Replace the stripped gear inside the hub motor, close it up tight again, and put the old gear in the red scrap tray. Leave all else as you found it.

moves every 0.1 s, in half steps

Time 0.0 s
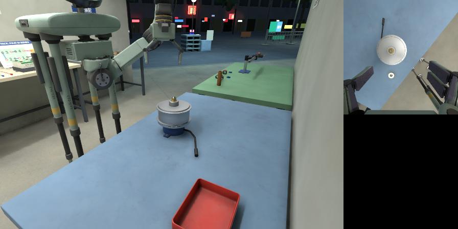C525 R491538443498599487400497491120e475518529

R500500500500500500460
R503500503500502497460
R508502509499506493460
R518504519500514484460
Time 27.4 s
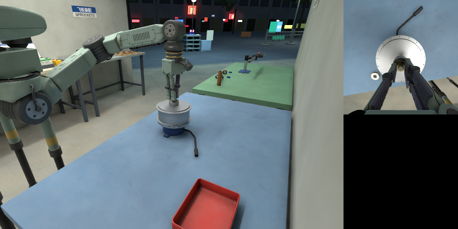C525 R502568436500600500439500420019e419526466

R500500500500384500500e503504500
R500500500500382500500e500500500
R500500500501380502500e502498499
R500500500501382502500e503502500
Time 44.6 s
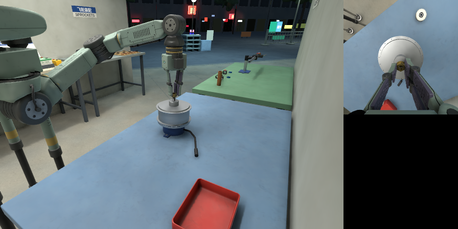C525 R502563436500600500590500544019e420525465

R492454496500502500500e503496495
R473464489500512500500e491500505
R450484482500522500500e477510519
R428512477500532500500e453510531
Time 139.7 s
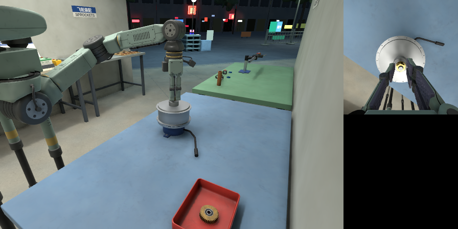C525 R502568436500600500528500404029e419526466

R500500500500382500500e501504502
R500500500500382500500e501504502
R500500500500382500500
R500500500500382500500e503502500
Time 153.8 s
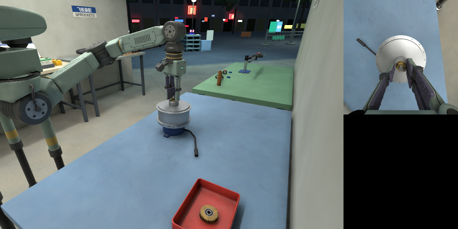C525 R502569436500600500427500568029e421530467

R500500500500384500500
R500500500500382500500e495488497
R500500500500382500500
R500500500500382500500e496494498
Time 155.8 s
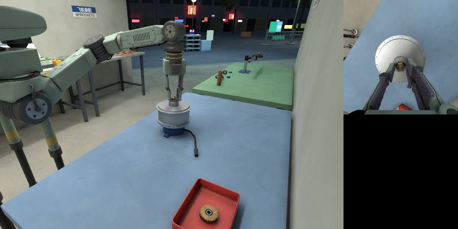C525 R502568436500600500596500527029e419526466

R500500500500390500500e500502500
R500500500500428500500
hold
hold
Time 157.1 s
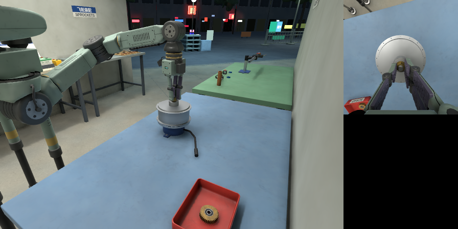C525 R502568436500600500569500572019e419526466

R500500500500514500500
R500500500500536500500
R500500500500566500500
R500500500500590500500
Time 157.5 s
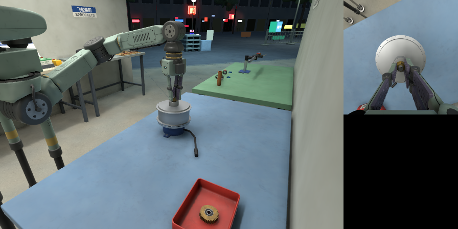C525 R502568436500600500585500553019e419528467

R500500500500606500500
R500500500500614500500e514532507
R500500500500614500500
R500500500500614500500
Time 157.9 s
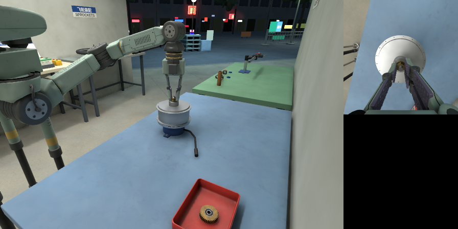C525 R502569436500600500597500478019e422534468

R500500500500612500500e500500500
R500500500500614500500
R500500500500614500500e501504502
R500500500500614500500e499494498
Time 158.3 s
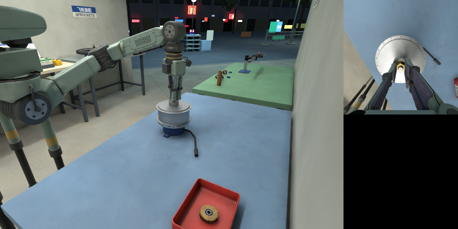C525 R502569436500600500552500415019e422535468

R500500500500614500500
R500500500500614500500e503506500
R500500500500612500500e497494500
R500500500500614500500
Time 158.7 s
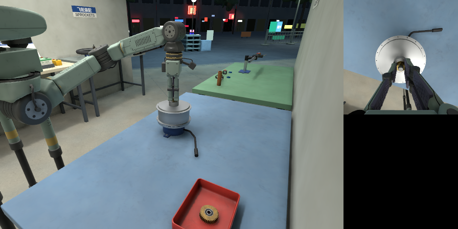C525 R502569436500600500474500403019e422534468

R500500500500612500500e501506502
R500500500500616500500e497496500
R500500500500612500500
R500500500500614500500e503506500
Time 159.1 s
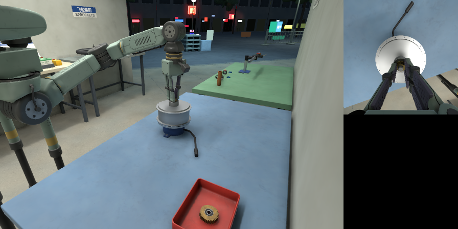C525 R502569436500600500413500451019e422534468

R500500500500614500500e499496498
R500500500500612500500
R500500500500614500500
R500500500498612501500e500498500
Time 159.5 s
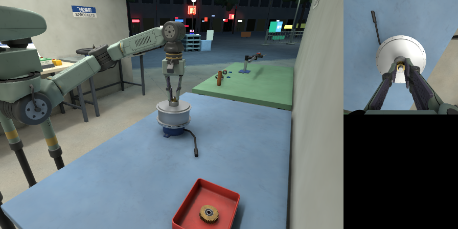C525 R502569436500600500404500528019e422536468

R500500500498590501500e495484497
R500500500500550500500
hold
hold
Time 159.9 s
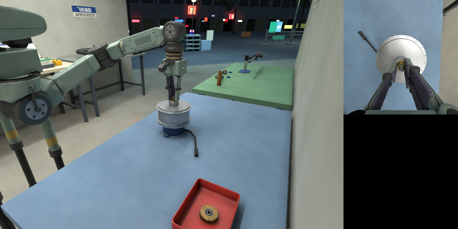C525 R502569436500600500423500564019e422534468

R498500501500502500532
hold
R498500501500500500500
hold
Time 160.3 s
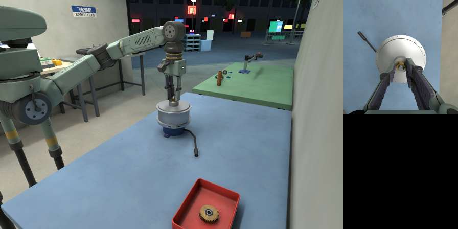C525 R502569436500600500424500565031e422534468

hold
hold
hold
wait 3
R500496500
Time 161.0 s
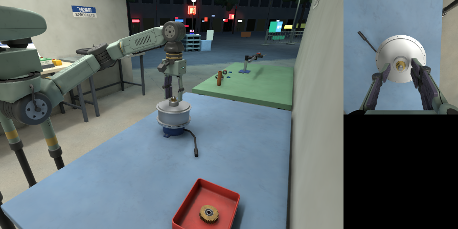C525 R502569436500600500423500564051e422534468

R500488500
R499476498
R499460498500500497500
R496450498502500493500
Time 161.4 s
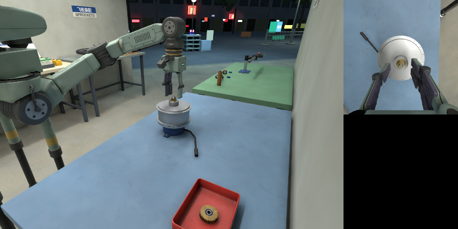C525 R502564436501600500423501564051e422532467

R490450498506500482500
R483458496508500472500
R479464494510500465500
R476468494512500461500
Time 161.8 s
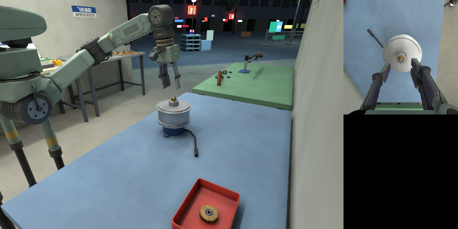C525 R499555435518598506424510565051e413527470

R478472492512500458500
R476474494514500457500
R476476494512500458500
R475478492512500458500
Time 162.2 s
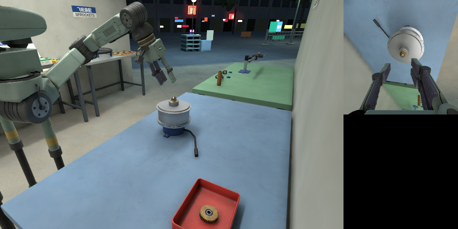C525 R494549433547587515430526566051e398527475

R477478491512500458500
R476476494512500458500
R479476494512500464500
R481478495510500468500
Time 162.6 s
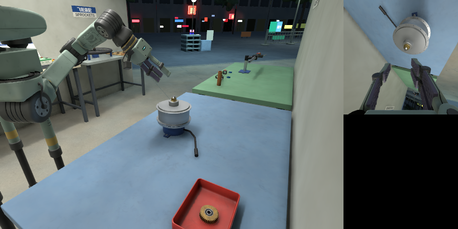C525 R489544432569568522439539569051e386530479

R486484496508500475500
R490490498504500483500
hold
hold
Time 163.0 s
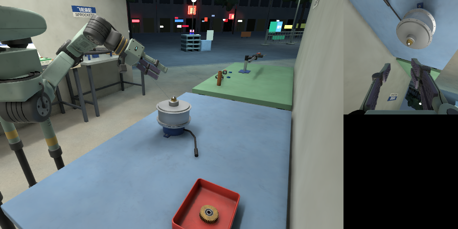C525 R487542431577558525445543571051e381532480

hold
hold
hold
hold
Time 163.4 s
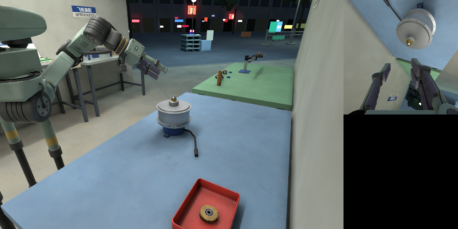C525 R487542431577558525445543571051e381532480

hold
hold
hold
hold
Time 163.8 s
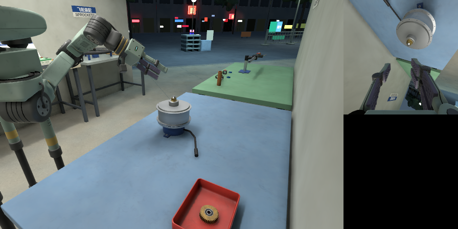C525 R487542431577558525444543571051e381532480

done
